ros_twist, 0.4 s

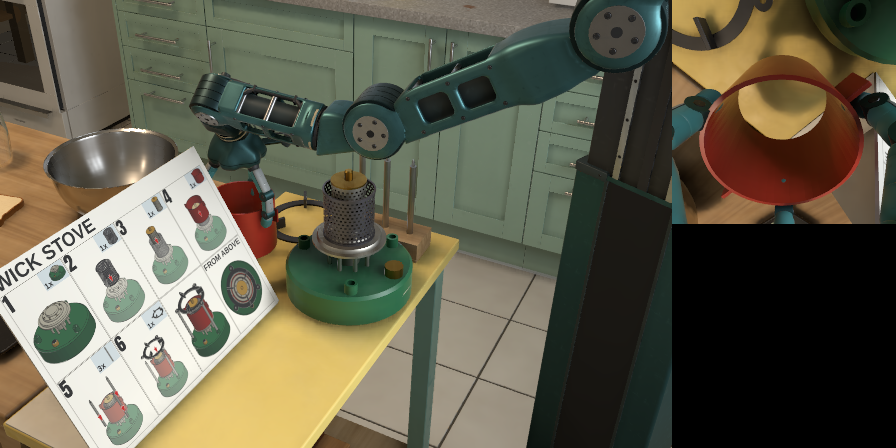R 315 -519 124, 0 0 -100, 79 62 0, 110, tips 0 -65 153, 54 31 153, -55 32 153. Base. Camera 903 501 817, -52 -67 -53, -78 62 -1

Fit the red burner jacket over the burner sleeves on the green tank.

twist: {linear: {x: -0.001, y: -0.001, z: 0.083}, angular: {x: 0.00, y: 0.00, z: 0.00}}
gripper: {position: 0.095}
thumb: {thumb_x: 0.000, thumb_y: 0.000, thumb_z: 0.000}
index: {index_x: 0.002, index_y: 0.000, index_z: 0.000}
middle: {middle_x: -0.003, middle_y: -0.003, middle_z: 0.000}
cmd_vel: {linear: {x: 0.000, y: 0.000}, angular: {z: 0.000}}
